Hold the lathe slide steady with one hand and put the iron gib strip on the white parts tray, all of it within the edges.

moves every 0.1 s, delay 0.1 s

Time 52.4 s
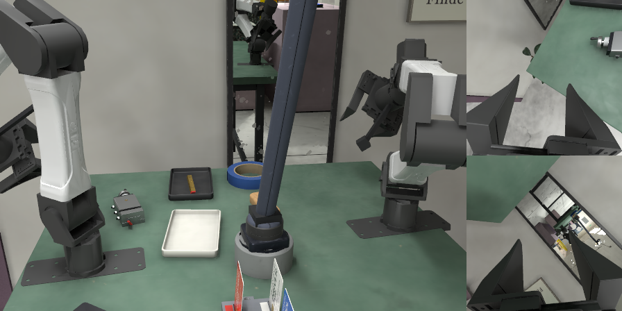C522 R571586507473556579414449507075 L409589472537565567549547427075

hold
R494501496501497498500 L502500499499503501500
R484503490502492494500 L506501497497508503500
R471505482503486489500 L510501494495515506500
R460506476505481484500 L515500492495521508500
R453504475506478482500 L518500491494523510500
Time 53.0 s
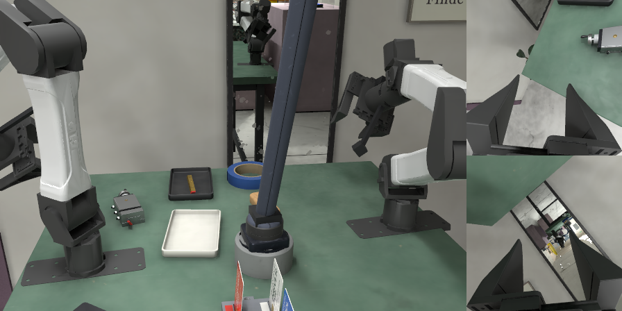C522 R563586502468555577410458492075 L412589470542569559537546419075

R449501476507477482500 L519500491494524511500
R448500477508478482500 L519501491494524512500
R446499477510477482488 L518500491495525512500
R445500476510476482500 L519499491496525513500
R447501476509477483482 L518499492496524513500
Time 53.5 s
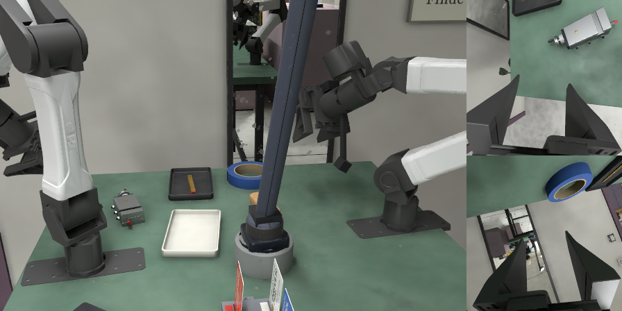C522 R538589489455558568414491450063 L422590466549581532494540408075

R445502476509476483500 L518500492496525513500
R445505476509476483484 L517502493496524512500
R446508475509476482500 L517505493495524511500
R445511473509474482490 L517508493494525511500
R445513474508474483500 L516510494494525511500
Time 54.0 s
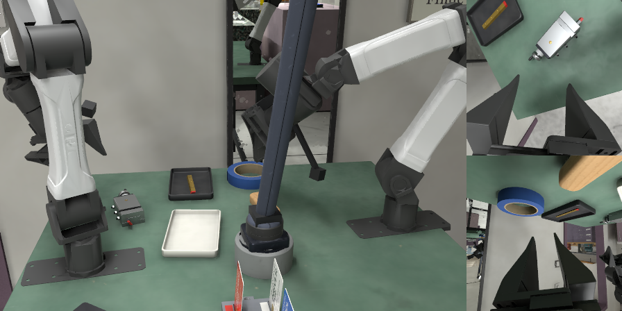C522 R513592476448565556444523421021 L431592462541591505451527417075

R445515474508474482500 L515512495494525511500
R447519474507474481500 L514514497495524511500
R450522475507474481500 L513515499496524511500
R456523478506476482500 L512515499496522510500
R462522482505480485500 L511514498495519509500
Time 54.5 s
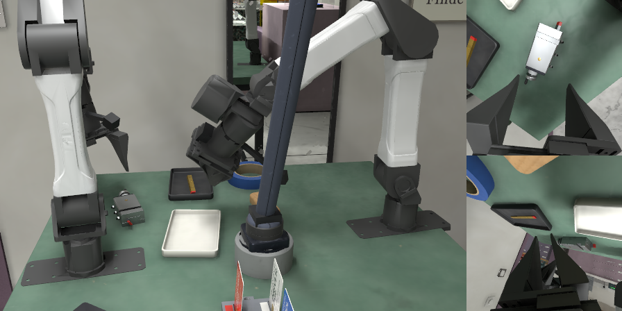C522 R489600465448574544491546412020 L438597460522596484418509443075

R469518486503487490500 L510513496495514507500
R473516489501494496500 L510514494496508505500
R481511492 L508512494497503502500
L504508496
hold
